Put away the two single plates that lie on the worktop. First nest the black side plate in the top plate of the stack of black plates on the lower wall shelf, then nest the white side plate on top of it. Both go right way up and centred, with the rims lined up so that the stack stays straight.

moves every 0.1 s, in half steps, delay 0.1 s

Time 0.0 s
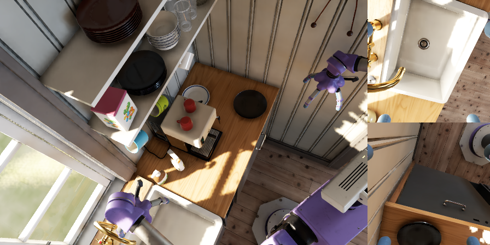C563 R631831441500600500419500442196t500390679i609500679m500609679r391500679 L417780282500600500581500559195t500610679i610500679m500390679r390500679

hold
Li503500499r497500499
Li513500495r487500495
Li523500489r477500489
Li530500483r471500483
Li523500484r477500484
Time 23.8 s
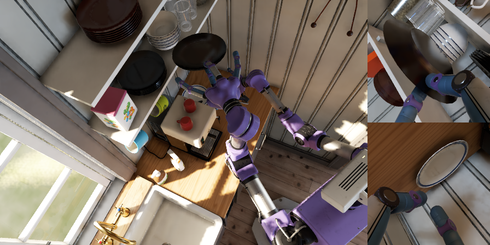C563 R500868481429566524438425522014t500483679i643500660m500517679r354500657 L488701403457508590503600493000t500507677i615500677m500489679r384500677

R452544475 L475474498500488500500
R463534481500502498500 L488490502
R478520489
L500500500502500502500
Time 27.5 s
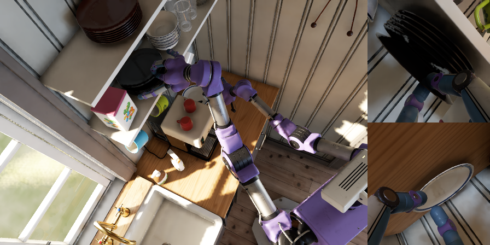C563 R488879475434571525434429525014t500483679i643500660m500517679r354500657 L438716412420545541540589479000t500508677i615500677m500492677r384500677

Lt500501500m500499500
Lt500503500m500498500
Lt500504500m500496500
L500500500t500503499m500496500
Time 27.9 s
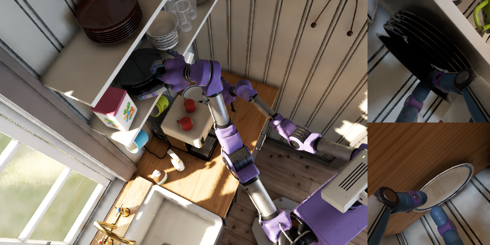C563 R488879475434571525434429525014t500483679i643500660m500517679r354500657 L438716412421546540541589479002t500512678i615500677m500491677r384500677

hold
hold
Lt500497498
L502498500
L504500499t500496498
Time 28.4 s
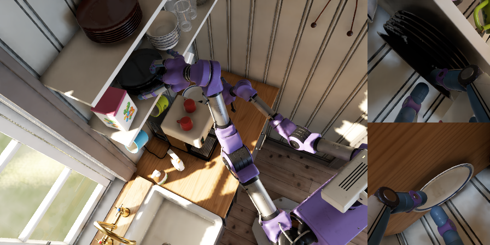C563 R488879475434571525434429525014t500483679i643500660m500517679r354500657 L438716412421546540541589479009t500516678i615500677m500487677r384500677

L506500497
L508500497t500496498
L509500495t500496498
L511500494
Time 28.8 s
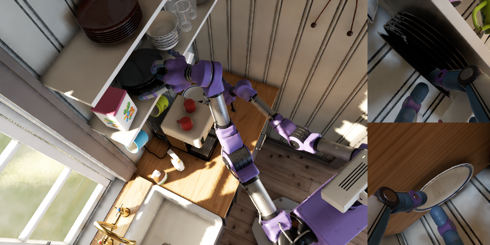C563 R488879475434571525434429525014t500483679i643500660m500517679r354500657 L439716411421546541541589479008t500515678i615500677m500487677r384500677

L513502492
L517504491
L525504488t500499499i504500498r496500498
L532504485t500503502i517500491m500498501r485500492
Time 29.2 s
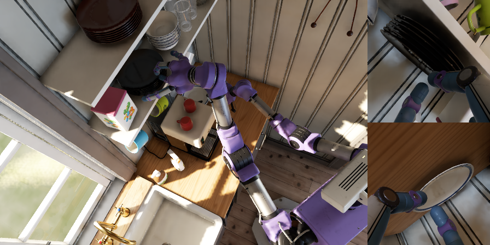C563 R488879475434571525434429525014t500483679i643500660m500517679r354500657 L443717409421546541541589479005t500512676i615500677m500487677r384500677

L541500480t500505502i523500486m500497501r479500488
L553496474t500504502i522500485r480500488
L564496468500504502500t500503501i514500489m500497501r484500488
L574500467503512506500i510500492r489500492
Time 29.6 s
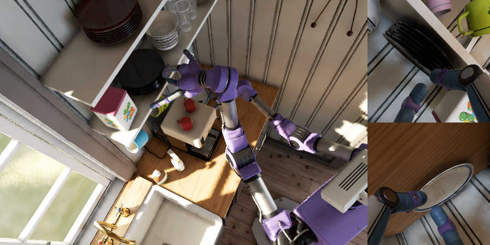C563 R488879475434571525434429525014t500483679i643500660m500517679r354500657 L453717404421545541540589480012t500516678i638500664m500484678r363500665

L570504469505514507500r493500494
L559506475503512508500
L536504487503508504500
L516502496i501500500r499500499
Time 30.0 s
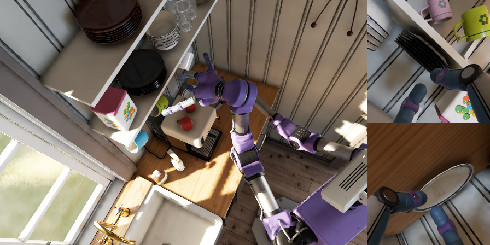C563 R488879475434571525434429525014t500483679i643500660m500517679r354500657 L466717399423538551532592479014t500517678i645500658m500483678r355500658

hold
L500500500498500500500
L500500500
Li502500498
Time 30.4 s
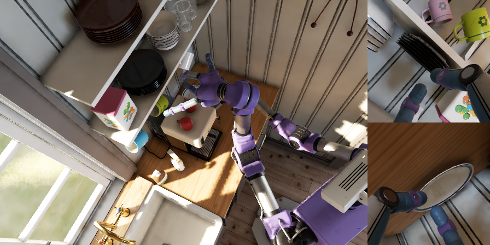C563 R488879475434571525434429525014t500483679i643500660m500517679r354500657 L467717398423538551532592479014t500517679i644500659m500483678r354500657

hold
R492512503503500504500
R483532507503500508500
R477546507503500508500
R475546510503500508500
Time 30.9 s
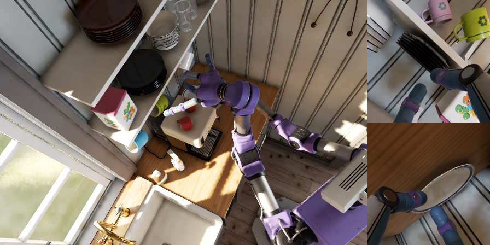C563 R486882476432569526436427525014t500483679i643500660m500517679r354500657 L467717398423538551532592479014t500517679i644500659m500483678r354500657

R471536510
R468528513
R466516513
R468508513
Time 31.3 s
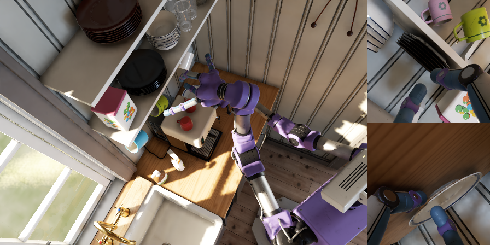C563 R480890478430566527438425524014t500483679i643500660m500517679r354500657 L467717398423538551532592479014t500517679i644500659m500483678r354500657

R473504510t500497501
Rt500496502
R496502501
Rt500495502
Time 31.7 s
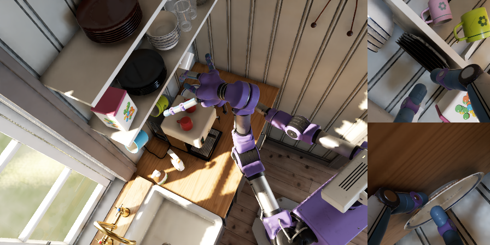C563 R475891480430566527438425524012t500485677i643500660m500517679r354500657 L467717398423538551532592479014t500517679i644500659m500483678r354500657

Rt500495503
Rt500497502i503500497m500495500
hold
Rt500498501
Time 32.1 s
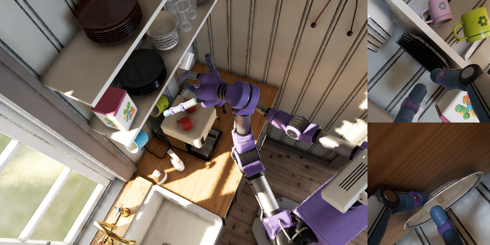C563 R475891480430566527438425524011t500485678i643500660m500515679r354500657 L467717398423538551532592479014t500517679i644500659m500483678r354500657

Ri503500497m500494500
Rm500495500
Rm500495500
Rt500501499i503500497m500495496r501500501
